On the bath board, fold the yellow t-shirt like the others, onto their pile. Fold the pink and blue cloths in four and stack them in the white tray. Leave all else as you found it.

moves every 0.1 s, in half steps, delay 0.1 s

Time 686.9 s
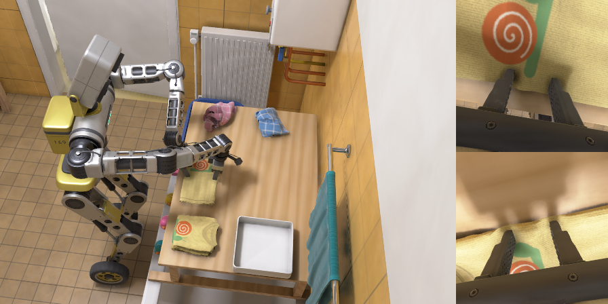C551 R501916550488599501489500401046e454838507 L471915553528596496489500401038e455829619

L500506502500500502492
R500508498500500502492
L500508502502500500492
R498508500500500500492
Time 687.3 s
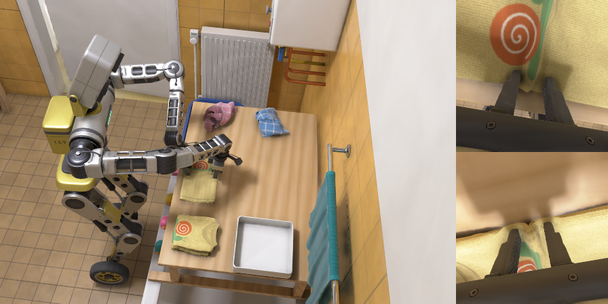C551 R501916550488599501489500401031e454838507 L471915553528596496489499401023e455829619

L500506502502500500492
R500510498500500500492
L500508502500500502493
R498510498500500502493
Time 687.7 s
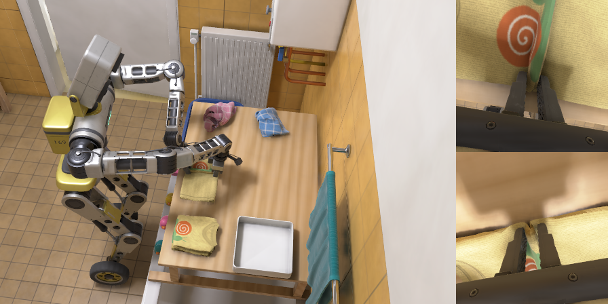C551 R501916550489599502489500401016e454838507 L471915553528596497489500401008e455829619

L500506502500500502497
R498508500500500502496
L500508500
R500510498
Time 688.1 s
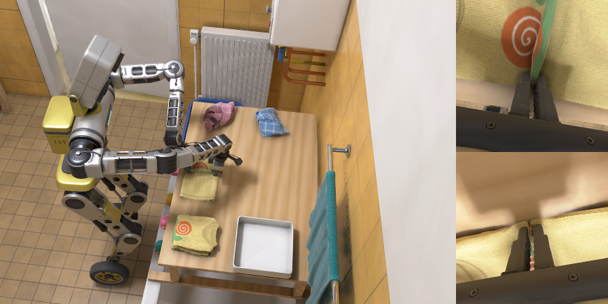C551 R501916550488599502489500401007e454838507 L471915553527596496489500401006e455829619

L500508500500500500497
R498510500498500500497
L500506502
hold
L500508500
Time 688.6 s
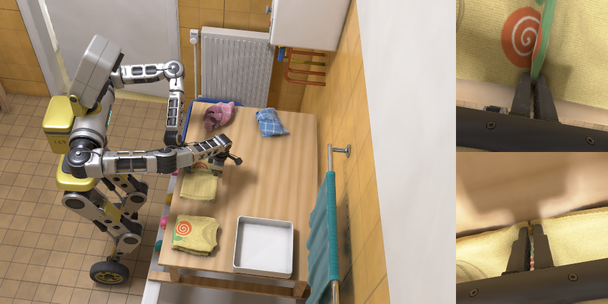C551 R501916550488599501489500401006e454838507 L471915553528596496489499401006e455829619

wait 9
R500500502504500500500 L500500504504500502500
R500490506508500500500 L500490508508500500500
R499476510510500501500 L501476512510500501500
R499462514512500501500 L501462516512500499500
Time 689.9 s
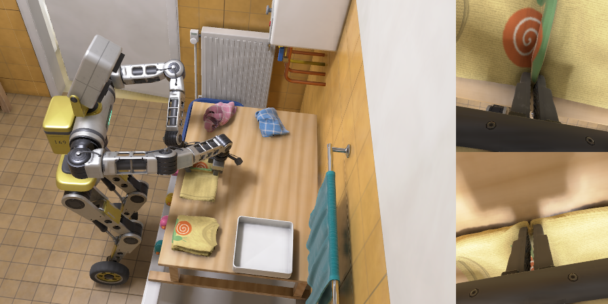C551 R501914551488599505489504401006e455836505 L472913554527596501489504401006e455827618

R501456514514502499500 L503458518514500499500
R501458516514500499500 L501460516516500499500
R503458518514500499500 L501460518514500499500
R501458520512500501500 L501458518512500499500
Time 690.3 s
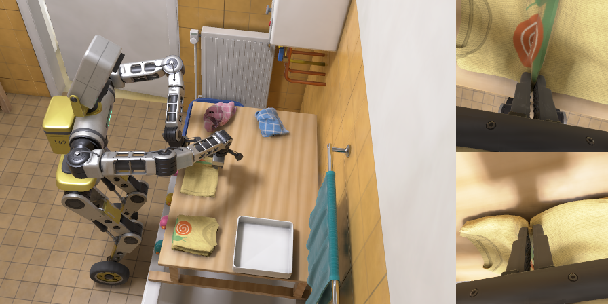C551 R501904555489598515489514402006e455832501 L472904558529595510489514402006e455820618

R501458520512500499500 L501458520510500501500
R501460520512500499500 L501460520512500501500
R501460518512500499500 L501460520512500499500
R501458520512500499500 L499460518512500499500
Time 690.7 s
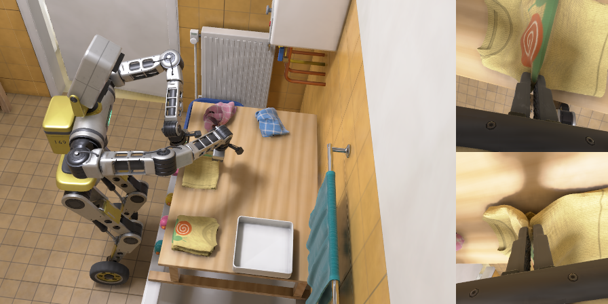C551 R502895559490597523489522403006e455828499 L472895562529594518489522403006e453815619

R501458516512500499500 L499458518512500499500e490466497
R501458514510500501500 L501458514510500499500
R499458510508500500500 L501458510510500499500
R500458508508500498500 L502458508508500500500
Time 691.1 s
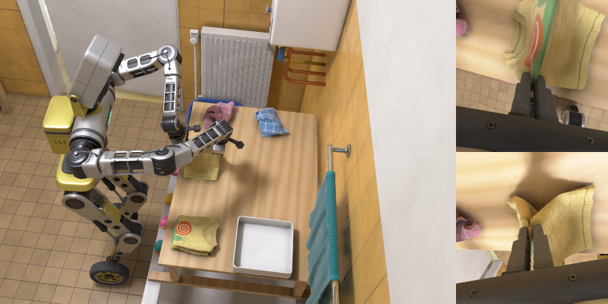C551 R502885562490595531489530405006e454825497 L472885566530592526489530405006e451808618

R500456506506500498500 L500456506506500500500
R502456504506500500500 L500456504506500498500
R500456504506500500500 L500456504506500498500
R502456502 L502456502504500500500
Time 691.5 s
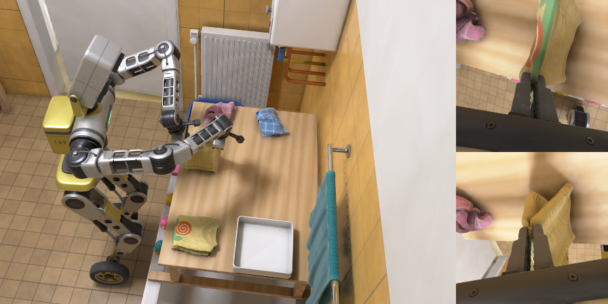C551 R502877563491593534489534406006e454821495 L472877567531591529489533406006e449803619

R500458498502504500500 L502458500504502500500
R498460494502506500500 L500460496502504500500
R499460486502506500500 L498460492502506500500
R497462480502506500500 L499462490500508500500
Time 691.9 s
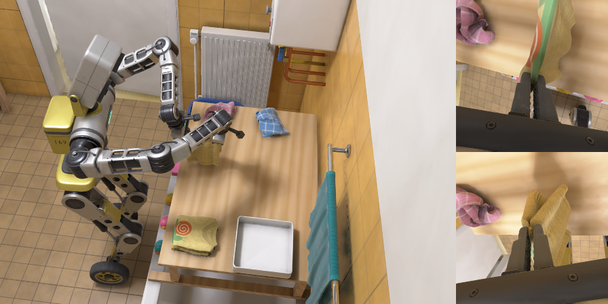C551 R502868562492593536486535407006e453817493 L472868566531590529487535407006e447799619

R499470480500506500500 L499470490500508500500
R499480486500506500500 L498480492
R498490492 L500490494
hold
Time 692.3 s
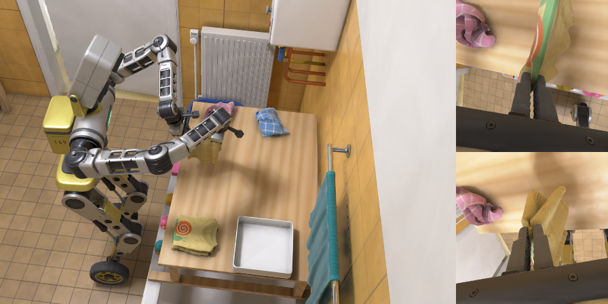C551 R501863558494593536483535408006e451814490 L472863564532591528483534408006e446797619

R500500500
hold
hold
hold
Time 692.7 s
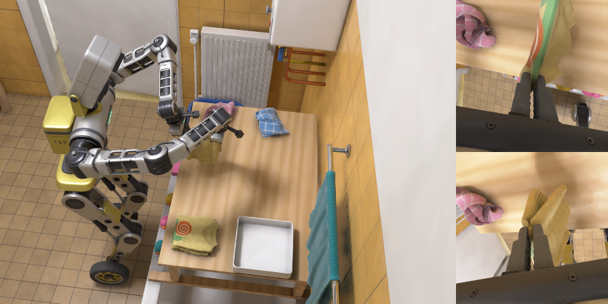C551 R501863558494593536483535408006e451814490 L472863564532590528483534408006e446797619

hold
hold
hold
hold
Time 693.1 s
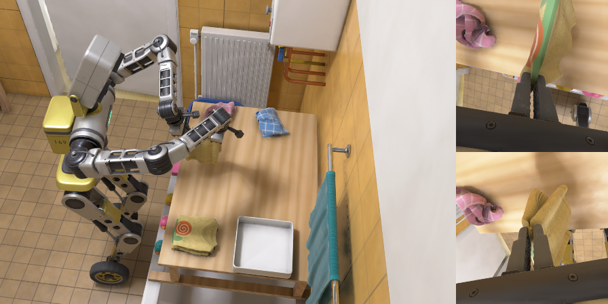C551 R501863558494593536483535408006e451814490 L472863564532590528483534408006e446797619

hold
hold
hold
hold
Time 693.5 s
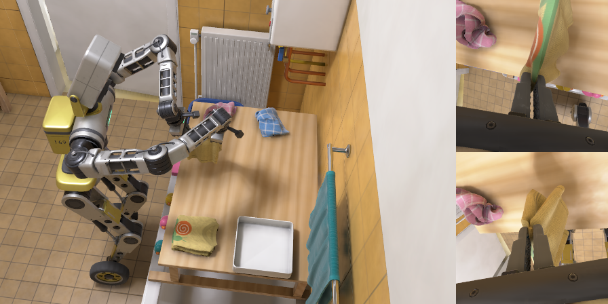C551 R501863558494593536483535408006e451814490 L472863564532590528483534408006e446797619

hold
R500498494500506500500 L500498498500506498500
R501498486500512500500 L502496496500512498500
R501496476502518500500 L506494494502518500500
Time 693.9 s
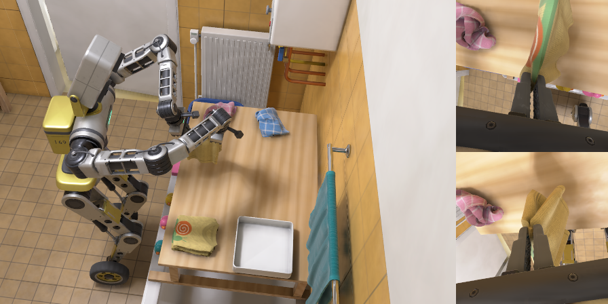C551 R501863557495593536479535409006e451813488 L472863564534590527480535408006e446797619

R504494470502522500500 L508496492502524500500
R506494468500524500500e488482467 L513496491502526498500
R506494468500524500500e486482469 L515496491500526498500
R506496466500524500500 L517496489500526498500
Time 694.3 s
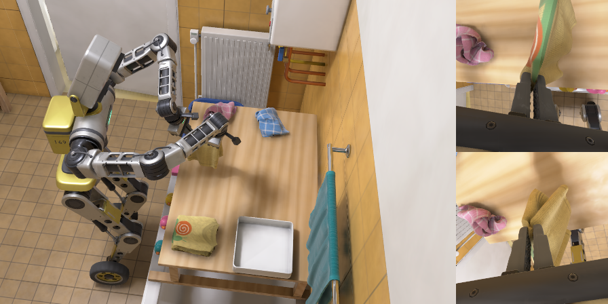C551 R502862550503593537462535414006e448810481 L475862562539590520462536415006e446797621

R508498466502524500500 L517498489502526498500
R512500467502526498500 L521498487502524498500
R512500465502526498500 L523500487502524500500
R514500463502526498500 L527500488502526500500
